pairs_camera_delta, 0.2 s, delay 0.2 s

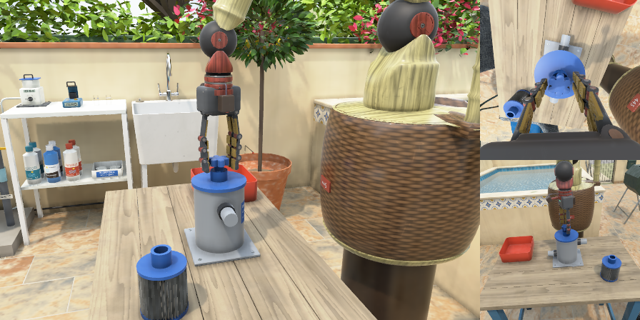R -50 4 898, -1 95 30, 87 -14 48, 58. Camera 1291, 0 -95 -30

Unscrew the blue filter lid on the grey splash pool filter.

position x=+0 y=+0 z=+0 rotation rx=-0.6 ry=+47.9 rz=+14.8
